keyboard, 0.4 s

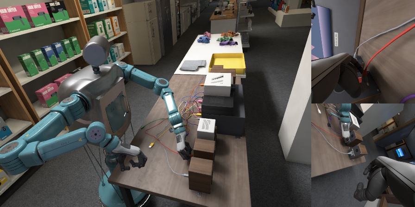R -159 599 483, 3 96 -28, 99 1 14, 17, tips 17 24 107, 17 69 108, 7 44 74. L 98 790 695, 57 79 -23, 37 0 93, 1, tips 18 -35 107, 19 -57 109, 6 -45 63. Base. Camera 830, -6 52 85, 99 12 0

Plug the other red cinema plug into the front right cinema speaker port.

L> d3 s2 x1
